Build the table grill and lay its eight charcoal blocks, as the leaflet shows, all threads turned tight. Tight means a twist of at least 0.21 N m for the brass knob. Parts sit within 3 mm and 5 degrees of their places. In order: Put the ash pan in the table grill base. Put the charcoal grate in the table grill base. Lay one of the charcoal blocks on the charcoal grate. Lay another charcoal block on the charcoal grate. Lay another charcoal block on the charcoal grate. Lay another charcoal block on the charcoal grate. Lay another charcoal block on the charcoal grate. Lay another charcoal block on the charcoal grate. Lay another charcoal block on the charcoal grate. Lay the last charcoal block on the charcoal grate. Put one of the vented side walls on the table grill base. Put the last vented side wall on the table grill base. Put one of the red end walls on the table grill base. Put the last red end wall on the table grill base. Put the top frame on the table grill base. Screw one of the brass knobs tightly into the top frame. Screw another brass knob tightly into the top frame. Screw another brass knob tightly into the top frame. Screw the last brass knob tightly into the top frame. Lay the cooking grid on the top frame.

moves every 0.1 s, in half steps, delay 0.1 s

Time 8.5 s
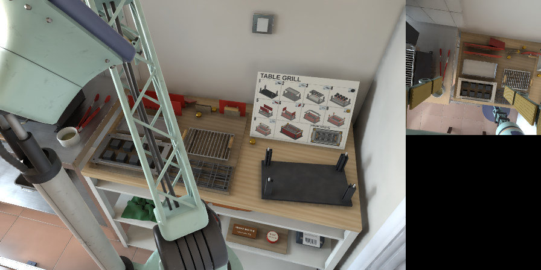C546 R405663516500600500596500474176e447535414

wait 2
R500500498 B500501500
R502500498 B500502499
R502500496 B500504498
R504500496 B500505498
R504500494500498500500 B500506498
R506500494 B500506498
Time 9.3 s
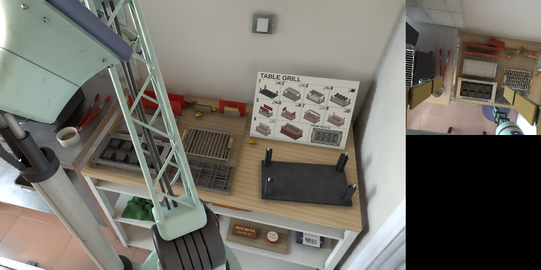C546 R405663516500600500596500473176e446534414

R506500492 B500507497
R508500492 B500509496
R508500490500498500500 B500510496
R508500490 B500511496
R510498490500498500500 B500511496
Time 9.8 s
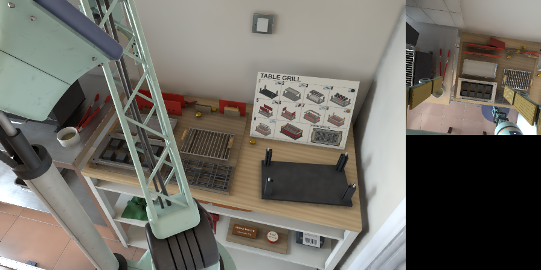C546 R405663516500600500596500473176e444533414

R510498490 B499512495
R512500488498498500500 B499513495
R512500486 B500514494
R514502488500498498500 B500515494
R514500486500496498500 B500515494
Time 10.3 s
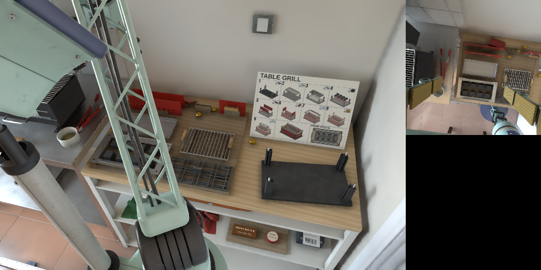C546 R405663516499600500596501473176e441531414

R512498486 B499516494
R514500488500498500500 B499516494
R512498484500498500500 B500517493
R516500486 B499517493
R516502486498496500500 B498517493
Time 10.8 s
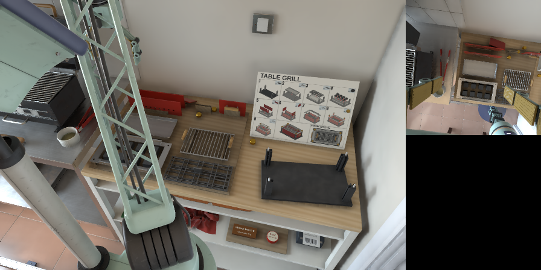C546 R405662516500600501596500474176e437528413

R514498484 B499517494
R516500488 B499517493
R514500486500498498500 B499518493
R516498486500496498500 B499518493
R516502488 B498518493
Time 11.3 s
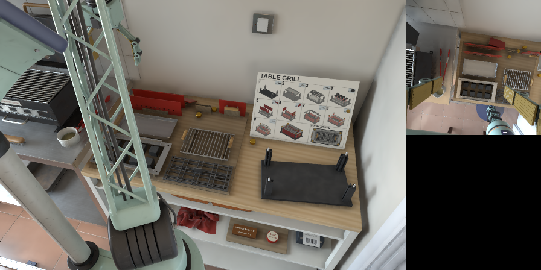C546 R405662516500600500596500473176e433526413

R516502486498498500500 B498517493
R514498486 B499517493
R514500488500496500500 B499516493
R514500486 B498516494
R514500488 B498516494
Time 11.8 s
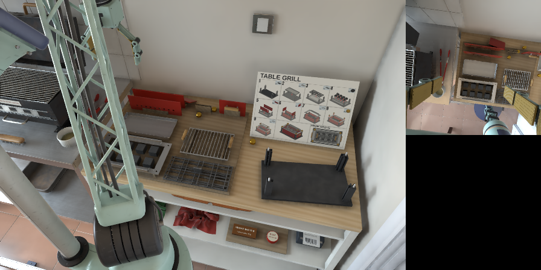C546 R405663516500600500596501474176e429524413

R514500490498498498500 B498515494
R514500490 B498514494
R512498488500498500500 B499514494
R512500492500498500500 B499514495
R512502492 B498513495
